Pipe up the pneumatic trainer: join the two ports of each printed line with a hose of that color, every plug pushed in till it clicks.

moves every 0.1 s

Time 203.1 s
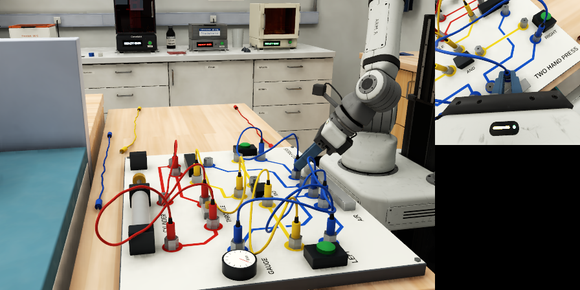C518 R545585483439576521533500594012e600471528

hold
R499508500
R499504500
R499501500
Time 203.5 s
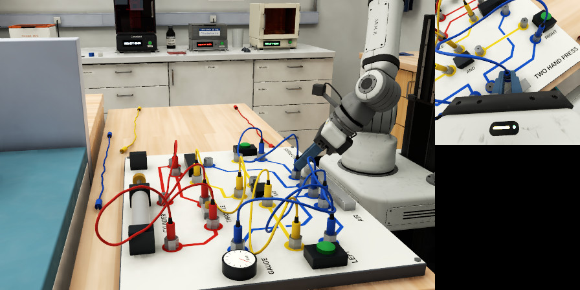C518 R545585483439577521533500595012e600471529

R499499500
R500498500
hold
hold
R500499500500500501510
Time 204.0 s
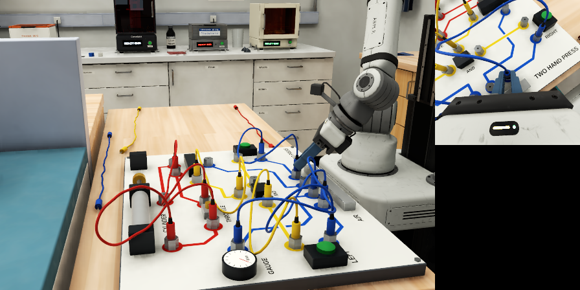C518 R545585483440577521533500595012e601471530

R500500500
hold
hold
R502497499
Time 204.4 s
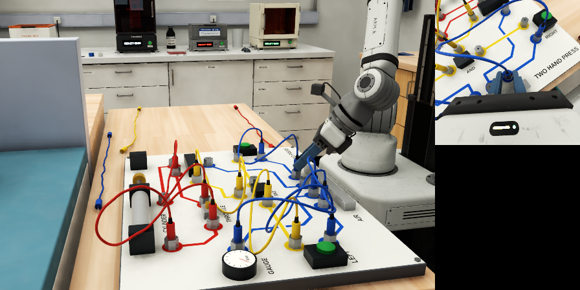C518 R545585483440577521533500595022e600471529

R506493498
R511485496499500499500
R514476495498501498500
R514465495497502497500
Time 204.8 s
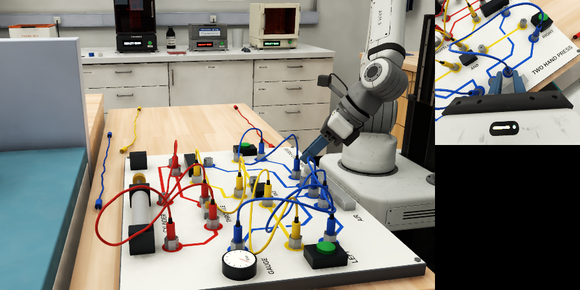C518 R549578481441578520533501594022e603470535

R512458497495504496500
R508453500493505494500
R504450503491506493500
R501450508489508491500
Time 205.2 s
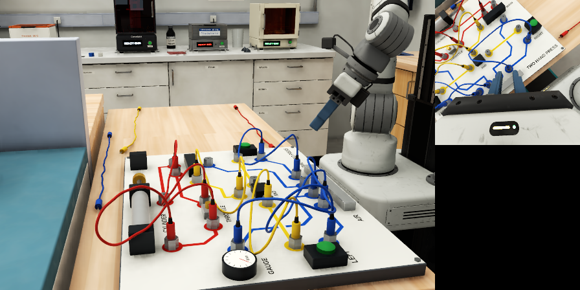C518 R553559481449584515540507592022e608469552

R499452514488509489500
R497458523486509488500
R495465530485510487500
R493474538485511487500
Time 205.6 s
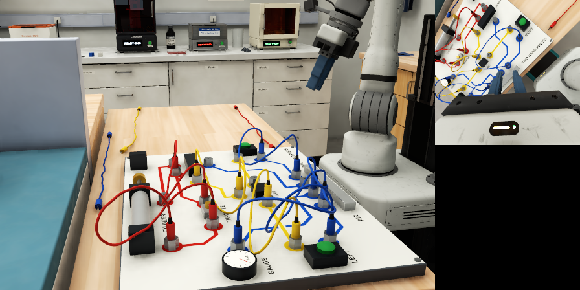C518 R552541491466594503554517583022e619472567

R491483542485511487500
R491494543486510488500
R491502542487509489500
R491510541488509489500
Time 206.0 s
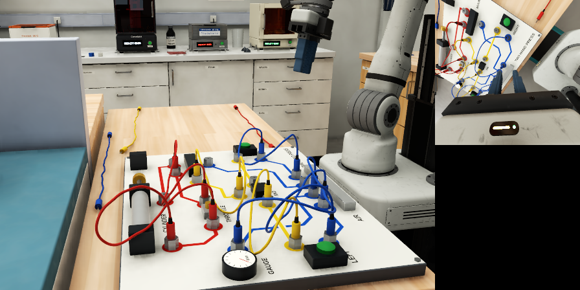C518 R548537509483597485569523569022e637476565

R491516541488509489500
R491522541487509488500
R491528541486510487500
R491533540486510487500
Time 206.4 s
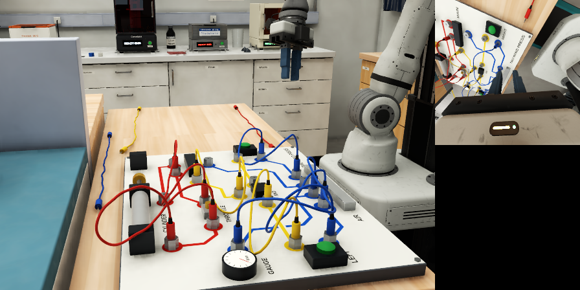C518 R544545526497594466581522554022e637474547

R491535538487510487500
R492536537487510487500
R492537537487509487500
R492537537486509487500
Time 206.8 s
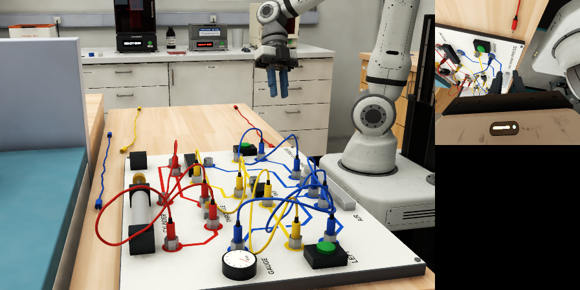C518 R541559542507585447591516538022e615470544

R492537536486509487500
R493536533488509488500
R494535528489508489500
R495532520491506491500
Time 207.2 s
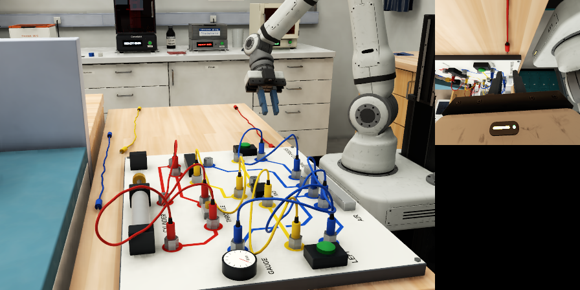C518 R537574556512570430597506523022e588472559

R497528512494504494500
R499520505497503497500
R500513502498502498500
R500507500
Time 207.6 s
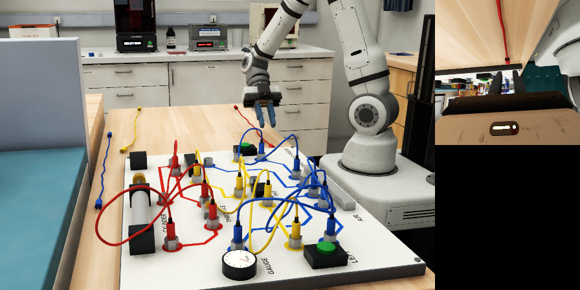C518 R536584559513564424598501518022e578476568

hold
hold
R500500500
hold
hold
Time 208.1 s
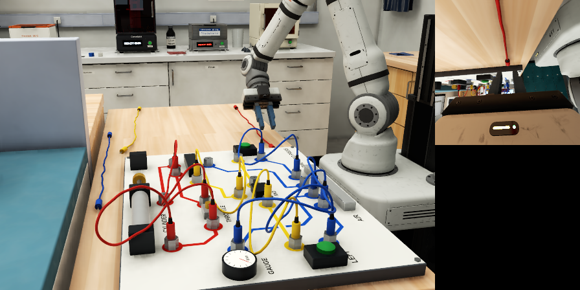C518 R536585559513564425598501518022e577476568

hold
R501503493
R503508485
R505513478
